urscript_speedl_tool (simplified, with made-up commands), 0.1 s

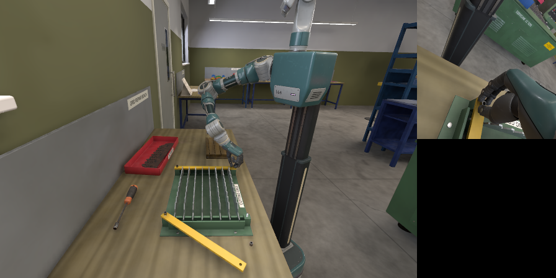R 140 493 864, -1 100 0, 99 1 -13, 4, tips 15 37 125, 24 55 126, 6 57 125, -10 40 66, -21 39 60. Base. Camera 553, 1 38 93, 100 -2 0

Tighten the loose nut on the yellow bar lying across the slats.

speedl(in_tool([0.000, 0.000, 0.000, -0.01, 0.01, 0.81]), a=5)
rq_move(255)
set_thumb([0.000, 0.000, 0.000])
set_index([0.000, 0.000, 0.000])
set_middle([0.000, 0.000, 0.000])
set_ring([0.000, 0.000, 0.000])
set_little([0.000, 0.000, 0.000])
set_base([0.000, 0.000, 0.00])
